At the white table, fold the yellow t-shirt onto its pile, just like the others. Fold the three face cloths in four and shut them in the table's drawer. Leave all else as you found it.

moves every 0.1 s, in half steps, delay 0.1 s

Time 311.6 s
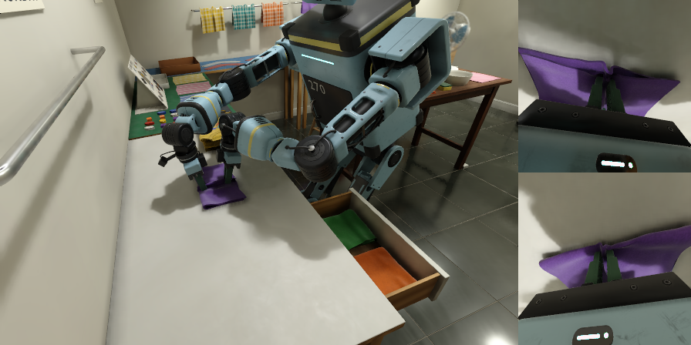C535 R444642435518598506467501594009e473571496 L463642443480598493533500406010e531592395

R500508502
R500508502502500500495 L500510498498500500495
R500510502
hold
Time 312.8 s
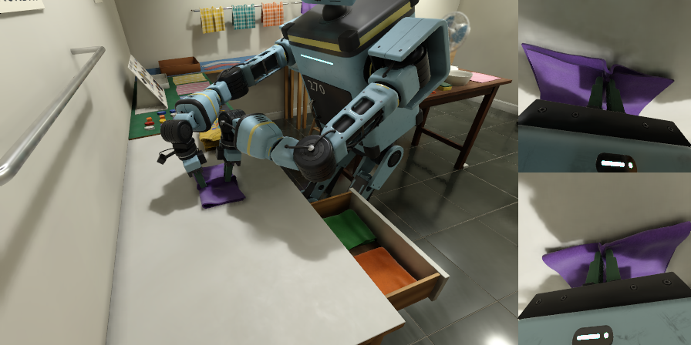C535 R444639436519598507465500594007e472570498 L463639443480598492536500407009e531591395

R502468500500500500500 L502468499498500500500
R502466500500504500500 L502466499498502500500
R502462500 L504464499500504500500
R504458501500504500500 L505460497500504500500
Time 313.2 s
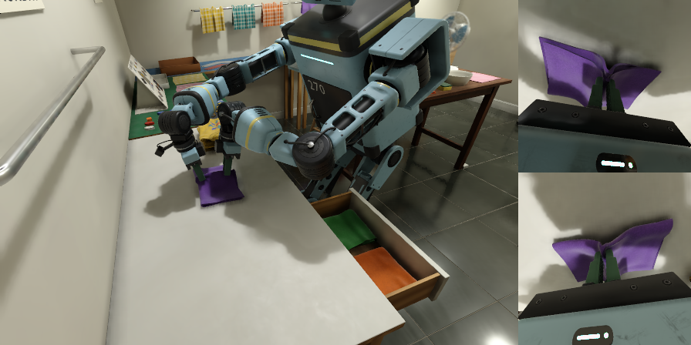C535 R444631436519598507466500594007e469567500 L463632443480598492535499406009e530589394

R506456501500506500500 L507456496500506500500
R507454504500510500500 L509454496500510498500
R509452504500514498500 L511452497500514498500e496474483
R513450507500518498500 L517450496500518498500e499472479
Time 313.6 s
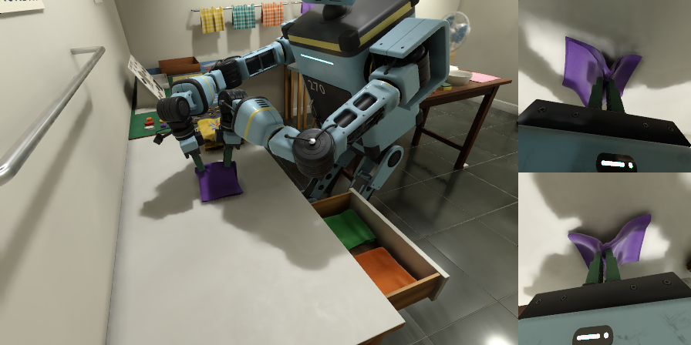C535 R445622436519598506471500596007e466564503 L465622442479598493530500404009e529585392

R519448509500522500500 L522448495500522500500e501464471
R522448511500524500500e479478534 L526448496500522498500e502454467
R523454514500524498500e482480533 L528454494499522498500e503458470
R521464513500524498500 L526464496499524498500e505462470
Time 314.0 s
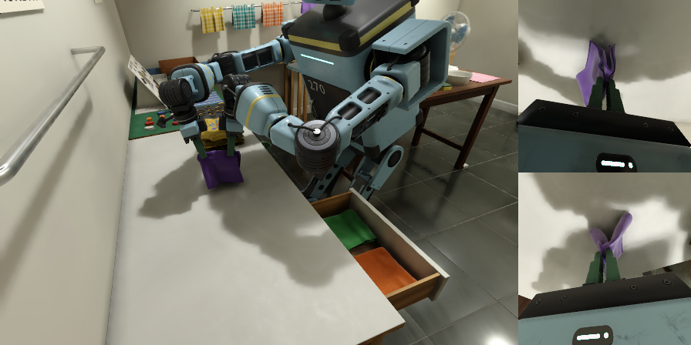C535 R450609438520598502488500599007e461558511 L470609441479598497512499401009e529575384

R522476511500524498500 L524476495500524498500e507464471
R522480511500522500500 L522480495500522498500e510474474
R520482511500522500500 L522482495500522498500e511486480
R520486509500522500500 L520486495500522498500e512492484
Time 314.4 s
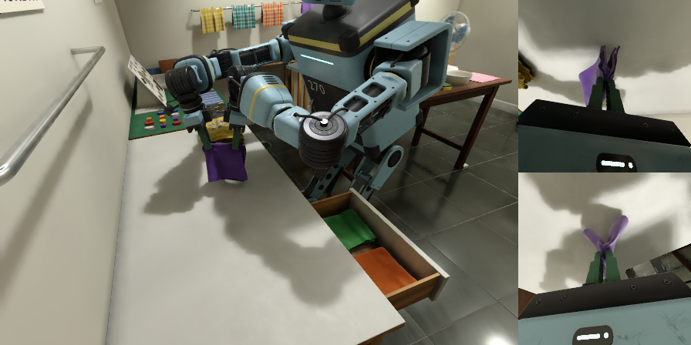C535 R455604441520598499505500600007e459558517 L475604440479598500495499400008e531570379

R519488509500522500500 L517488496500520498500
R519490509500520498500 L517490496500520498500
R518494511502518499500 L517494496500518500500
R517494508502518500500 L515494497500516500500
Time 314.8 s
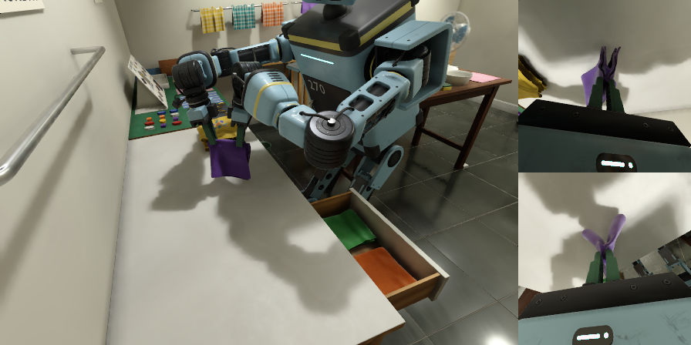C535 R458602443520598496518500598007e458558520 L478602439480598503482500402008e533569377

R517494508500516500500 L515494497499516498500
R515496508500514498500 L513494497499516498500
R513496507500514498500 L511496497500514500500
R513498507500514500500 L511498497500512500500
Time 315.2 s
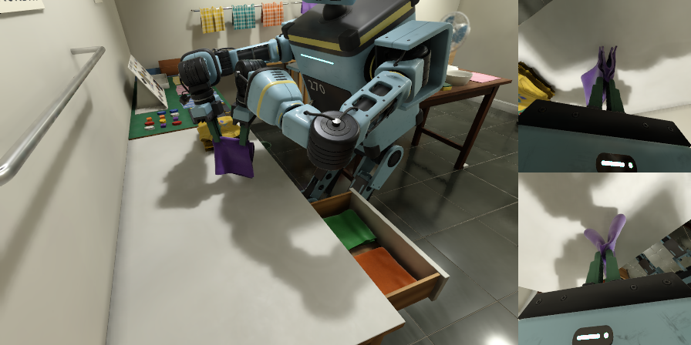C535 R462601444520598494530500595007e457559524 L481601438481598505470499405008e535568374

R513498507500512500500 L511498497500512500500
R511500505500510500500 L509498498500510500500
R509500504500510500500 L508500500500510498500
hold
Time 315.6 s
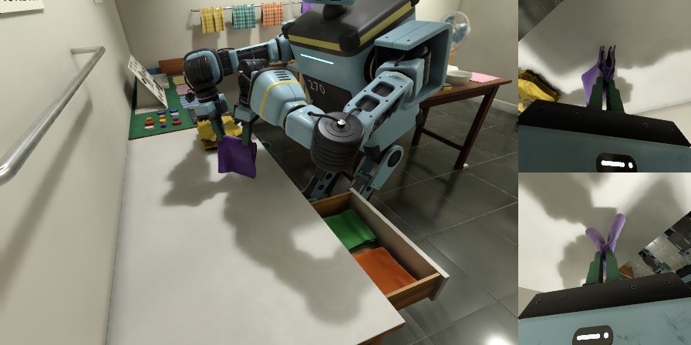C535 R465601445519598492537500593007e456559526 L483601438482598507463500407008e536568373

hold
L500500498
hold
hold
hold
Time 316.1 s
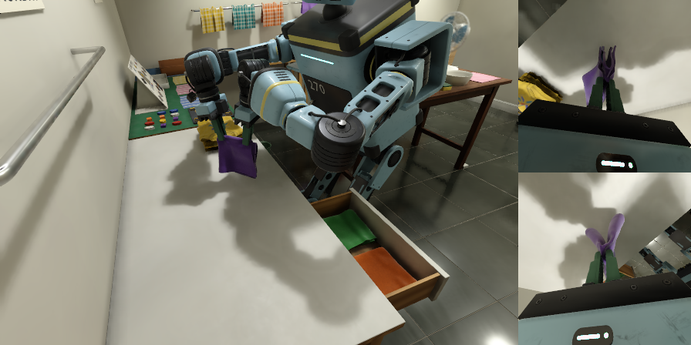C535 R465601446519598492538500593007e456559526 L484601437482598507462500407008e536568373

hold
hold
hold
B500502500
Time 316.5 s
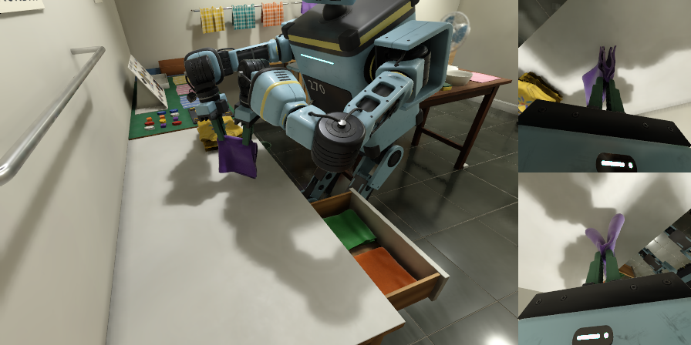C535 R465601446519598492538500593007e456559526 L484601437482598507462500407008e536568373

B499504499
B498507499
B498511499
B498514498
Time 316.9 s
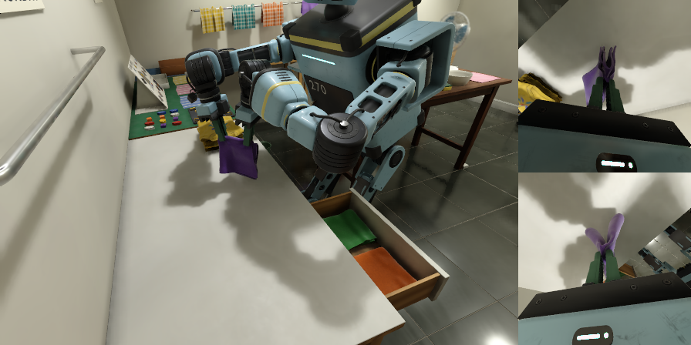C535 R466601444519598492538500592007e457559525 L485601436482598507462500408008e537568372

B497516497
B496518497
L502500500 B496521497
B496524497
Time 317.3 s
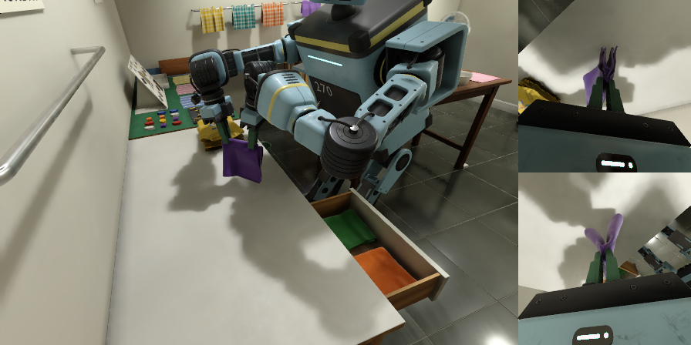C535 R470601439519598492539500592007e462559521 L489601431483598507461500408008e540568366

B496526496
B495528496
B494530496
B494532495
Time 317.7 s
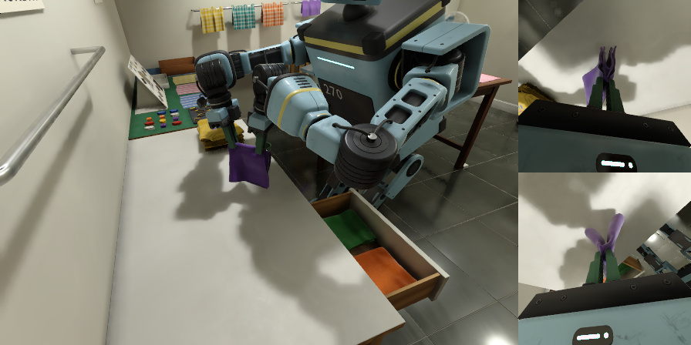C535 R477601430519598492540500592007e471559510 L496601421483598508460500408008e547568355

B494534495
B494535495
B493536495
B493538494
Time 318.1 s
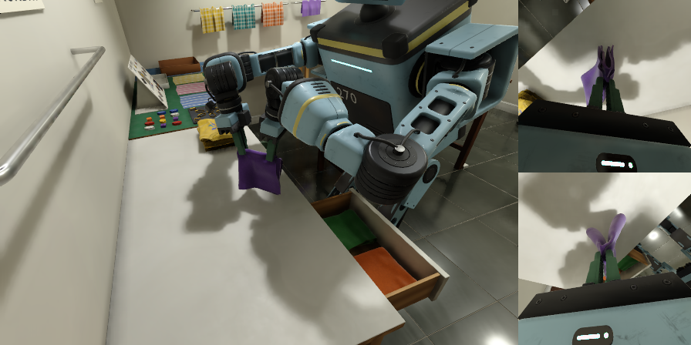C535 R484601420519598492541500591007e478559502 L503601411483598508459500409008e552568346

B493539494
B493539494
B493539495
B493540494
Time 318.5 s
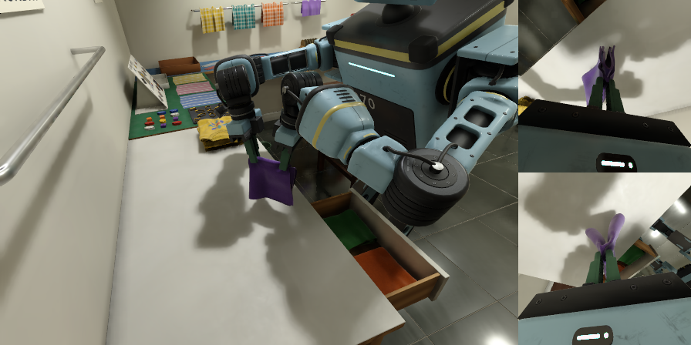C535 R493601408519598491543500590007e488559491 L512601399483598508457500410008e560568333

B493540494
B493540494
B493540494
B493539494
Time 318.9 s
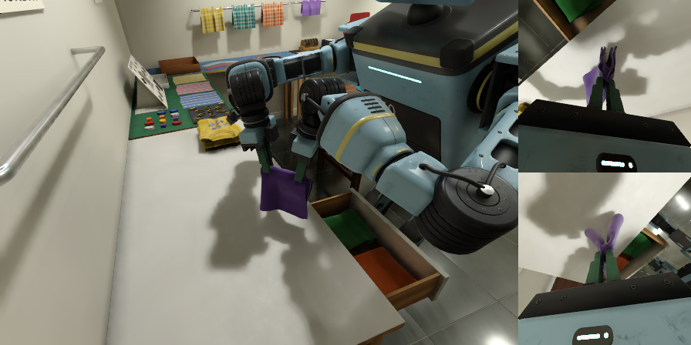C535 R502601395518598491544500590007e498559478 L520601386483598508456500410008e567568320

B493539495
B493538495
B493536495
B493535495
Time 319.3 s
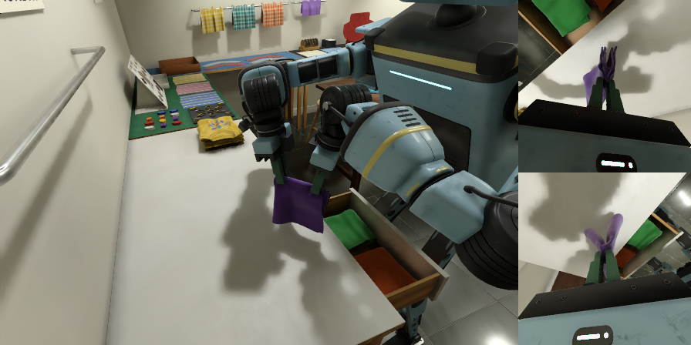C535 R511601383518598491546500589007e508559466 L528601373483598509454500411008e574568306

R500500502500502500500 B494533495
B494532495
B495530495
B495528496
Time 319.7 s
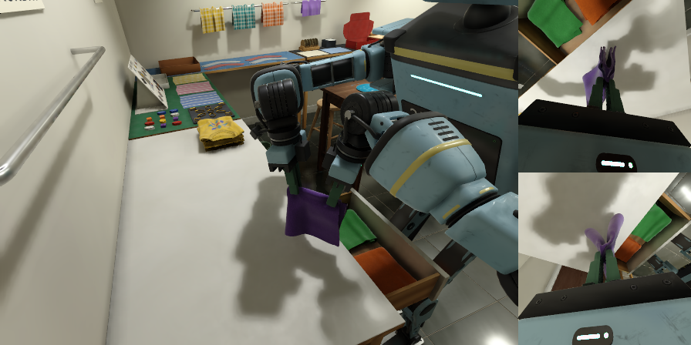C535 R518601372518598490547500588007e516559455 L535601362483598509453500412008e580568294

B495525496
B496523497
B496520497
B497518497
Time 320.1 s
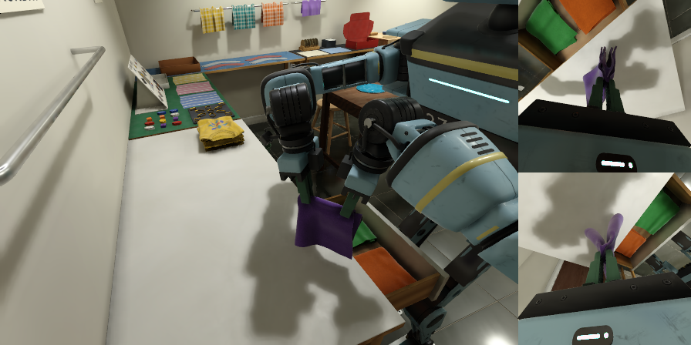C535 R523601364518598490549500587007e524559445 L541601353483598509452500412008e586568283

B497516498
B498513498
B498510499
B499507499
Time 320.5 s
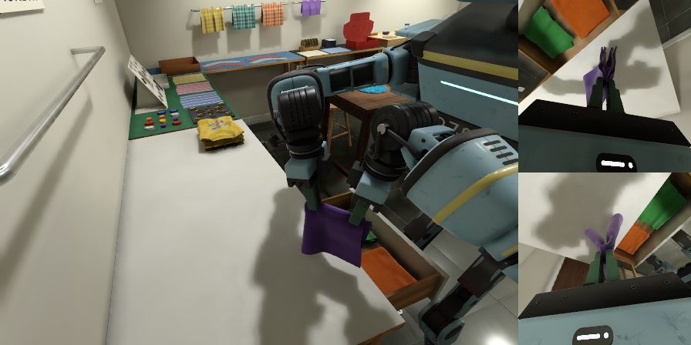C535 R526601359518598490549500587007e526559441 L543601349483598509451500413008e588568279

B499504499
hold
hold
R500500500500500500500
